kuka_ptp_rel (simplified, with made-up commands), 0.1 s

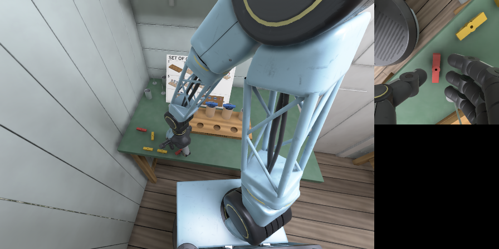R joints -24 14 12 145 -9 19 11, 374 222 30, 4 3 -100, 84 54 5, 30, tips 0 -28 176, 30 25 178, 0 25 178, -30 26 178. Torso joints 450. Base. Camera 12 200 745, 58 -3 -82, -5 -100 0

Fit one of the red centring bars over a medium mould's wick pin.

PTP_REL {A1 -0.18, A2 0.58, A3 -0.31, A4 0.03, A5 -0.36, A6 -0.60, A7 0.22}
GRIP(29.9)
SET_thumb({thumb_x 0.0, thumb_y 1.1, thumb_z 0.0})
SET_index({index_x 0.0, index_y -1.2, index_z 0.2})
SET_middle({middle_x 0.0, middle_y -1.1, middle_z 0.0})
